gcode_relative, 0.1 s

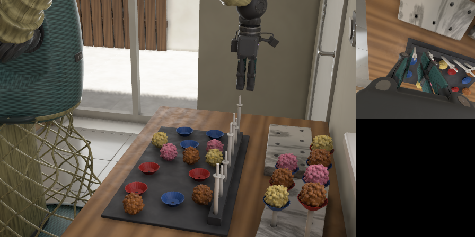R 789 -126 203, -1 0 -100, -3 -100 0, 22. Base. Camera 841 -1386 627, -18 90 -40, 98 20 0

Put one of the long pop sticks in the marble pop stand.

G91 G1 X1.0 Y-0.3 Z-12.0
